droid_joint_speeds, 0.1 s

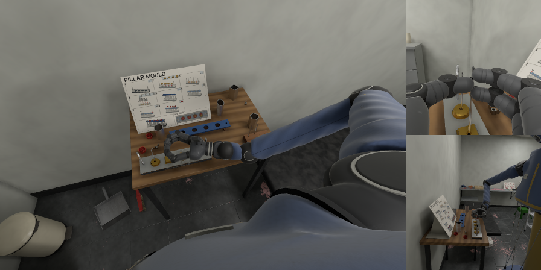R joints 51 60 -108 123 32 9 136, 572 -41 141, 47 89 1, 89 -47 0, 0, tips 0 -11 158, 15 7 160, -15 7 160. Torso joints 827. Head -22 53. Camera 123 -36 783, 55 -22 -81, -38 -92 0

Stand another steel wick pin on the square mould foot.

[-0.04, -0.03, 0.00, -0.05, 0.02, 0.03, -0.01, 1.00, 0.000, 0.000, 0.000, 0.000, 0.000, 0.000, 0.000, 0.000, 0.000, 0.000, 0.00, 0.00]
